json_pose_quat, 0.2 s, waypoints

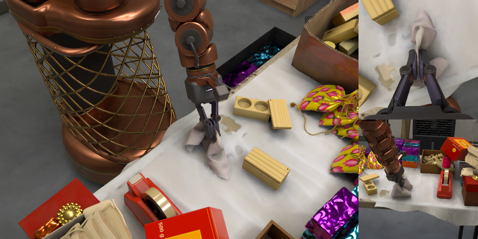R 637 -210 804, 44 -24 -87, -47 -88 0, 2. Camera 864 -621 1413, -39 50 -77, 79 62 0
{"arm": {"position": [0.637, -0.210, 0.804], "rotation": [0.065, 0.937, -0.235, 0.250], "gripper": 0.002}}

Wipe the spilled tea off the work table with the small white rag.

{"arm": {"position": [0.618, -0.178, 0.791], "rotation": [0.050, 0.947, -0.200, 0.246], "gripper": 0.000}}
